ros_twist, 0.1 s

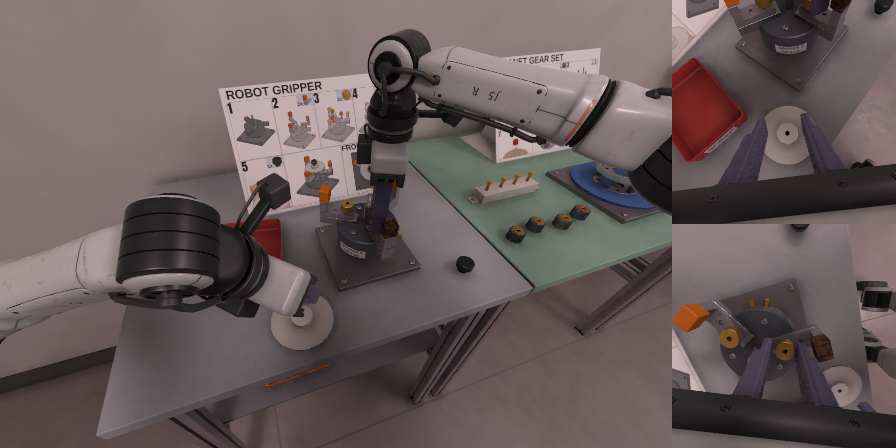R 539 -86 125, 0 0 -100, -99 13 0, 33. L 410 53 100, 45 -23 -86, -46 -89 0, 47. Head -1 43. Camera 153 -2 475, 73 -1 -68, -2 -100 0

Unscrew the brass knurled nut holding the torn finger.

right_twist: {linear: {x: 0.000, y: 0.000, z: 0.000}, angular: {x: 0.00, y: 0.00, z: 0.00}}
right_gripper: {position: 0.000}
left_twist: {linear: {x: 0.000, y: 0.000, z: 0.000}, angular: {x: 0.00, y: 0.00, z: 0.00}}
left_gripper: {position: 0.047}
head: {pan: 0.00, tilt: 0.00}
